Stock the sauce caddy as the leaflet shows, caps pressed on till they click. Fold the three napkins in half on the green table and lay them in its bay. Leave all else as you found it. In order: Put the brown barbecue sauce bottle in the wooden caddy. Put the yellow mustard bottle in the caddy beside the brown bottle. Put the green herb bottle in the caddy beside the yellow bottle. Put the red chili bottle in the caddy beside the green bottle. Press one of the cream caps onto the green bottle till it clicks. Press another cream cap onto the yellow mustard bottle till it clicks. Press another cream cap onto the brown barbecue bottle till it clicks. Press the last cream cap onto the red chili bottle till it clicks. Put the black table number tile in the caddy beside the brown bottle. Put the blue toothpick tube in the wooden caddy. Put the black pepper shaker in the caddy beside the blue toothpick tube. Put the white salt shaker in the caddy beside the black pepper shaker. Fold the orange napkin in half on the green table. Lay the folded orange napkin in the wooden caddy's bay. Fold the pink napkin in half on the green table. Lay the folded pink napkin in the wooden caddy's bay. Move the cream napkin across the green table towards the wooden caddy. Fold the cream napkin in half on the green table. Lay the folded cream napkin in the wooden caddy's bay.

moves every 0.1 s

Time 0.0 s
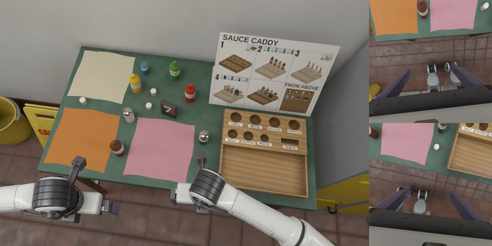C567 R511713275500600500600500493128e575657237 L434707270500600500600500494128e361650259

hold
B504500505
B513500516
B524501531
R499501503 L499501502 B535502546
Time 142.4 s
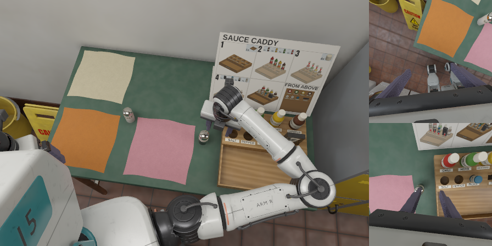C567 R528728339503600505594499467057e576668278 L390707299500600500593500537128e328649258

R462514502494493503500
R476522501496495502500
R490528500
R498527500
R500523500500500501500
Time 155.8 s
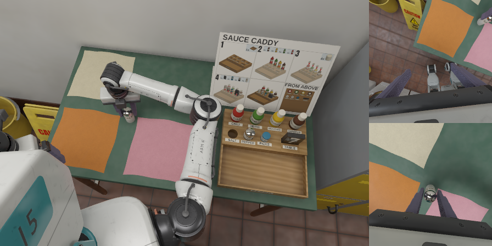C567 R445745364500600500599500510042e515685337 L390707299500600500593500537128e328650258

R500500500500500500497
hold
R500500500500500500497
hold
R500500500500500500497
hold
hold
R500500500500500500497
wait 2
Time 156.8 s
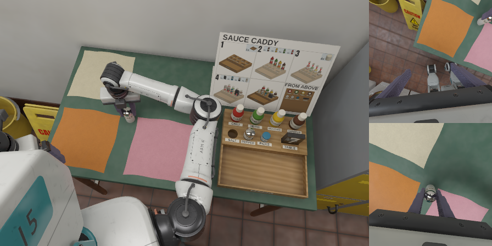C567 R445745364500600500599500510035e515685337 L390707299500600500593500537128e328650258

R500494500
R500487500
R500478500
R501471499
R507466498500502500500
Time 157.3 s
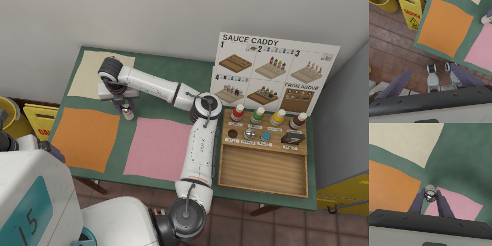C567 R445736363500600500599500510035e515681337 L390707299500600500593500537128e328650258

R517466497500505500500
R531475494500508500500
R542486492500511500500e539486488 Le499500500
R547494491499512500500e544489484
R548498490499513500500e543497481
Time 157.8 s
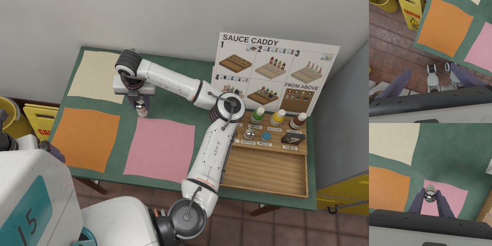C567 R463725360499600501600501494035e532674332 L390707299500600500593500537128e328650258

R548499490499513499500e541499478
R549498490499513499500
R549499490500513500500
R549499490500513500500
R549499490499513499500
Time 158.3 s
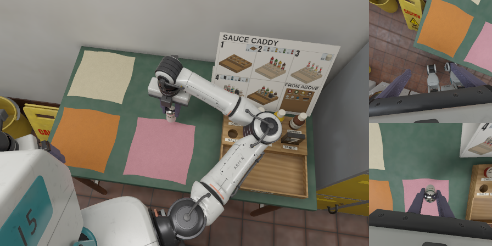C567 R491724355499600501595501468035e554674317 L390707299500600500593500537128e328650258

R548499490499513499500
R548499490499513500500
R548498490500512500500
R548498490500512499500
R548499490499513499500
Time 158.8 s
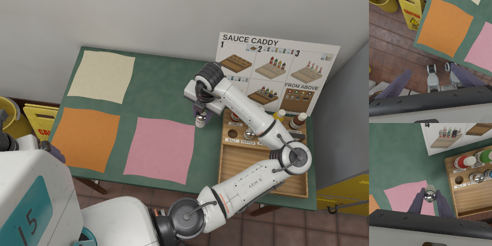C567 R518724349500600501584501446035e570674297 L390707299500600500593500537128e328650258

R549499490499513500500
R548499491500513500500
R545501491500512499500
R540504492500510499500
R526512495500507499500
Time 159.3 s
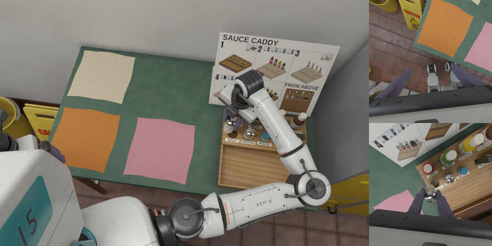C567 R543725344500600500570501428035e577673278 L390707299500600500593500537128e328650258

R513518497
R505517499500501499500
R501512500
R500506500
hold
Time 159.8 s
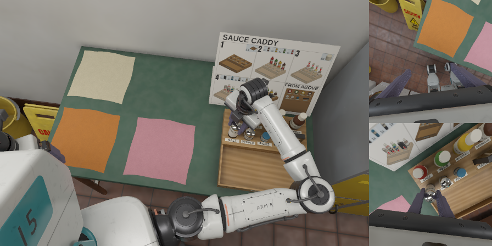C567 R547732344501600500567500426035e577672275 L390707299500600500593500537128e328650258

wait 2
R499500500
R499501500
R500502500
R500502500
R500503500
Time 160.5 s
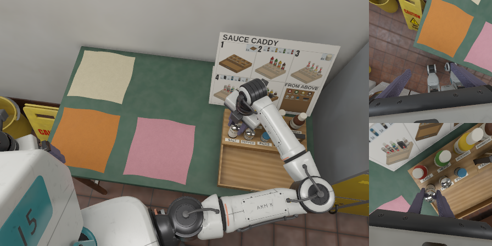C567 R547733344501600500567500426035e577672275 L390707299500600500593500537128e328650258

R500505500
R500506500
R500505500
R500505499
R500505500
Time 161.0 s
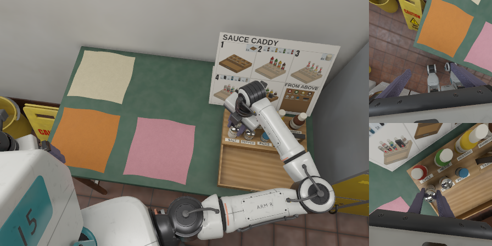C567 R547736343501600500567500426035e577672275 L390707299500600500593500537128e328650258

R500505500
R500505500
R500505500
R500505500
R500505500
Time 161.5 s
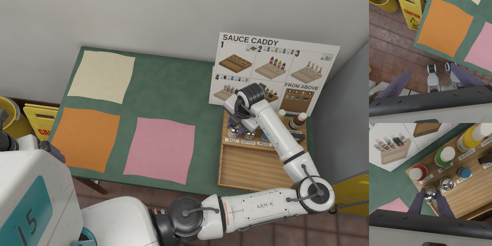C567 R547739344501600500567500426035e577672275 L390707299500600500593500537128e328650258

R500505500
R500504500
R500503500
R500503500
R500503500
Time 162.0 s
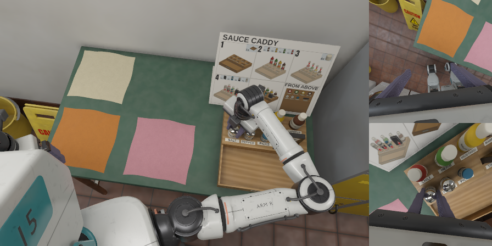C567 R547741344501600500567500426035e577671275 L390707299500600500593500537128e328650258

R500503500
R500503500
R500505500
R500500500
hold
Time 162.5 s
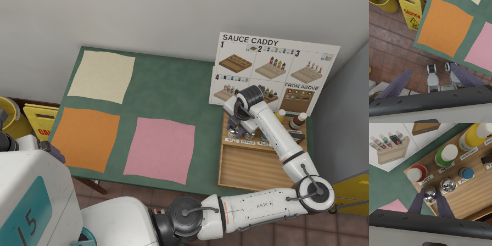C567 R547742344501600500567500426035e577671275 L390707299500600500593500537128e328650258

hold
hold
hold
hold
R500500500500500500515
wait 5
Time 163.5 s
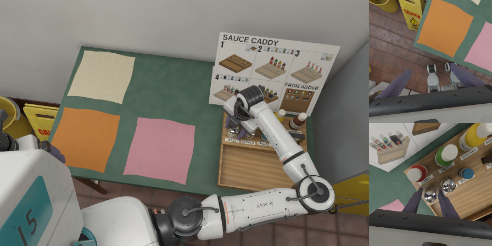C567 R547742344501600500567500426050e577671275 L390707299500600500593500537128e328650258

hold
hold
R500494500 L499501502500499500500
R500487499 L498502504500497500495
R500480500 L498504506500496499500
R499474500 L498505508499495499490
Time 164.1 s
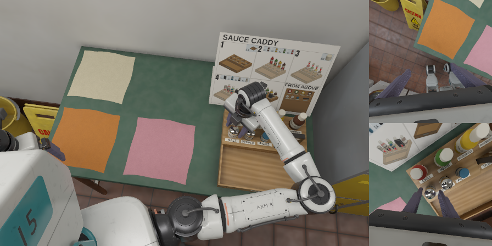C567 R547735343501600501567500426050e577671274 L390708301501600499591499542122e328650258

R496468500499501501500 L496507510499493500500
R491467500499502501500 L495508512500492500493
R477476499500505501500 L495508514500491499500
R461487498499508501500 L495509516499490498492
R453497499499510501500 L494511518499489499500
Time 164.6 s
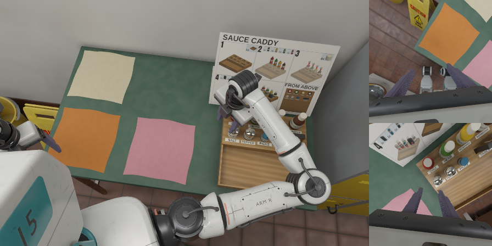C567 R534722343499600500560501420050e576672281 L387713309503600498582499557103e329653261

R450504499499510502500 L493512519499488499492
R450506498499510502500 L494512519500488499500
R450506498499511502497 L493511519500488499493
R449506498500511503500 L493511519499488498500
R449506498500511503500 L494512520499488498492
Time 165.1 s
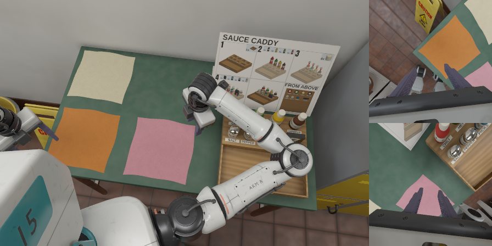C567 R506725342496600500542502409047e569675298 L383719320506600496567498575080e330657264

R450506498499511502500e480503533 L494512520500488499500e504503506
R450506498499511502500 L493512519500488499492
R450505498500510503500 L493511519500488499500
R450506498500510503500 L493512519499488499492
R450506498499511502500 L494512520499488499500
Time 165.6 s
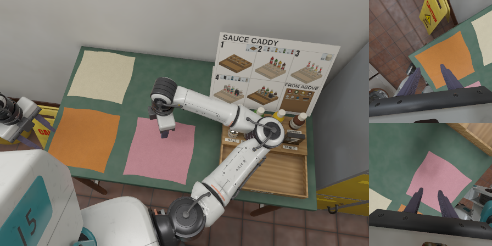C567 R478729340492600500522501403047e555677317 L379726331509599496547499588064e333660269

R449506499499511502497 L494512520500488499492
R449506498500511503500 L493511520500487499500
R450506498500511503500 L493512519499487498493
R451506498500510502500e461501521 L494514518499488499500
R450506499500510502500 L495517518500489499496
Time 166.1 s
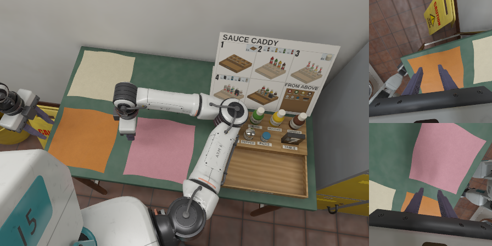C567 R449732339489599500502501400044e533680332 L376734341513599497525500597045e337664274

R451506499500510503500 L497521515500491499500
R453508498500510503500 L498524511500493499500
R458515499500509502500 L500525507501496500500
R465521499500507502500 L502524503501498500500
R477527500500504502500 L503522502
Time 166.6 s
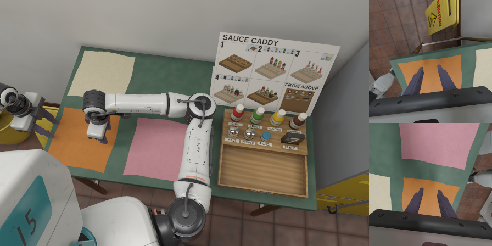C567 R426740338486599502485500401044e511683337 L376747346514599498515500599045e340671277

R488530500500502501500 L502520501
R494529500 L502517500
R496525500 L502514499
R498518501 L501510500
R499512500 L501507500
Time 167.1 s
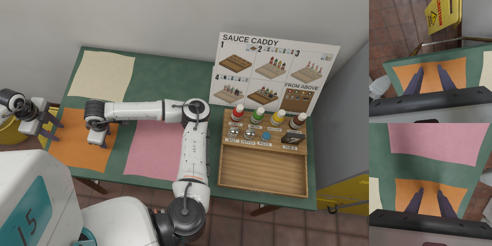C567 R423754338486599502484499401044e508690337 L376755346514599498515500599045e341676278

R500506500
hold
hold
hold
R500501500 L500501499
R499505499 L500503498
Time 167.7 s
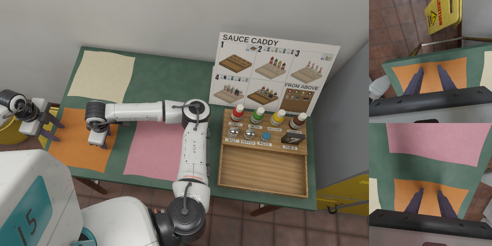C567 R423755338486599502484500401044e508691336 L377756345514599498515500599045e341676277

R499507498 L500504498
R500505499
R500505499 L500502500499500500497
L500503500
R500504499 L500503500
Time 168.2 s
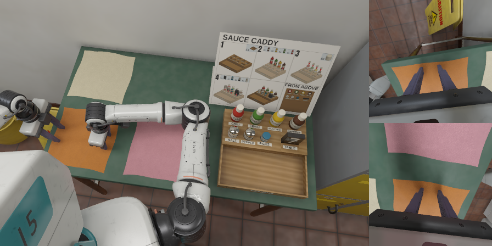C567 R423756338486599502484500401044e508692336 L377756345514599498515500599045e341677278

L500504500500500500496
hold
hold
L500504501500500500503
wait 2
R500503499500500500490 L500504500500500500494
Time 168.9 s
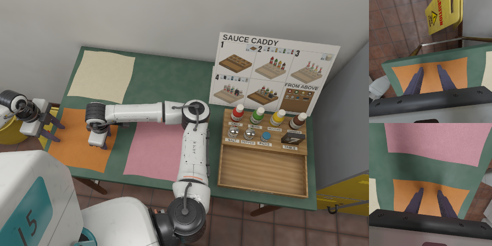C567 R423756338486599502484500401044e508692336 L377756345514599498515500599044e341677278

R500503499500500500490 L500504500500500500490
R500504500499500500490 L500504500500500500490
L500504500500500499490
R500503499
hold
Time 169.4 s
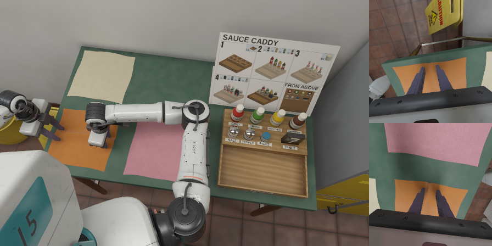C567 R423756338486599502484500401034e508692336 L377756345514599498515500599035e341677278

R500504499500500500497 L500504500500500500497
R500504499500500500497 L500504500500500500497
hold
hold
hold
hold
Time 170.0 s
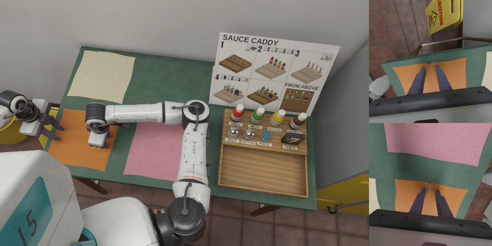C567 R423756338485599503484500401032e508692336 L377756345514599498515500599032e341677278

R500503500499500500493 L500504500500500500493
hold
hold
R501504500
R501504500500500499496 L500504501500500500495
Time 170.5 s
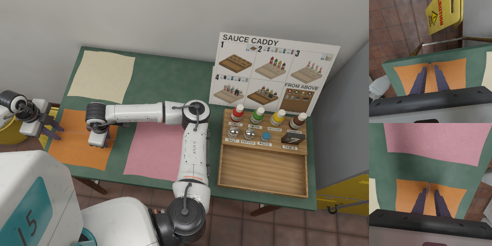C567 R423756338485599502484500401021e508692336 L377756345514599498515500599021e341677278

hold
hold
L500503501
R500504500499499500494 L500503500500501500495
hold
R501504499
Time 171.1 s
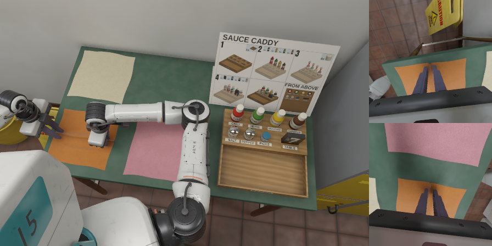C567 R423756338485599502485500401016e508692336 L377756345513599497516500599016e341677278

hold
R501504499500500499495 L501504501500500499494
hold
hold
R501505499
R501505499499500500494 L500503500500500500495
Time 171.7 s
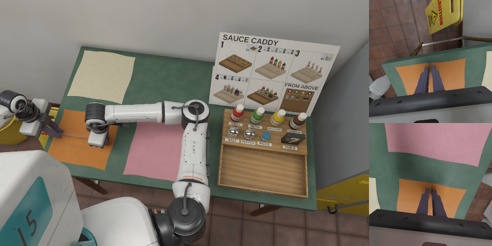C567 R423756338486599503485500401011e508692336 L377756345514599497516500599011e341677278

R501505499499500500494 L500504500500500500495
L500504500500500500495
hold
hold
hold
hold
hold
hold
hold
L500505500
hold
L500504500
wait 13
L500505500
hold
L500504500
hold
hold
hold
hold
hold
hold
hold
hold
hold
hold
L500505500
hold
L500504500
hold
hold
hold
hold
hold
hold
hold
hold
hold
L500505500
hold
hold
R500501497 L500500499
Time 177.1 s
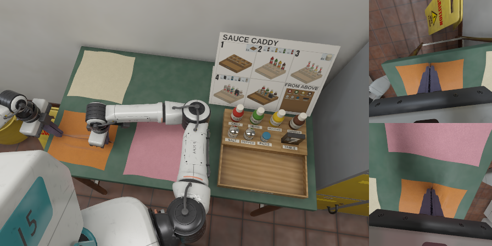C567 R423756338485599503484500401002e508692336 L377756345514599498516500599002e341677278

R500496496 L500495498
R500489496499500499500 L500488497
R500483497 L500483497
R500482496 L500482496
R501482495499500499500 L501483495
